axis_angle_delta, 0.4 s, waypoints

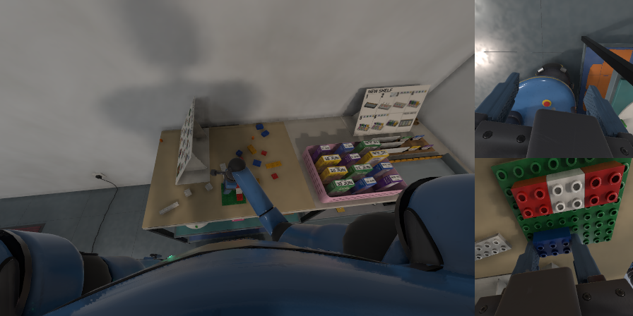R 435 15 882, 0 26 -96, -100 1 0, 46. L 121 452 601, 0 0 -100, 98 -18 0, 94. Base. Camera 100 -8 1681, 54 -6 -84, -11 -99 0

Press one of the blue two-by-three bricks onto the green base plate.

right position: 0.0 0.0 -1.2; rotation: -0.64 0.77 -0.02 0.7; gripper: 3.5
left position: 0.0 0.0 0.0
base: 0.0 0.0 0.0
